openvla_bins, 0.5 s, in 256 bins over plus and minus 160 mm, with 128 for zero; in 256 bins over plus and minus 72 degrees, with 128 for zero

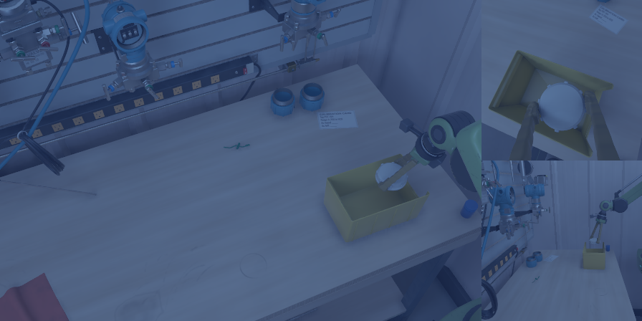R 401 36 1326, -25 40 88, 60 -65 47, 78. Camera 1258, -3 -60 -80

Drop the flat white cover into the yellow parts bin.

132 132 136 128 128 128 186
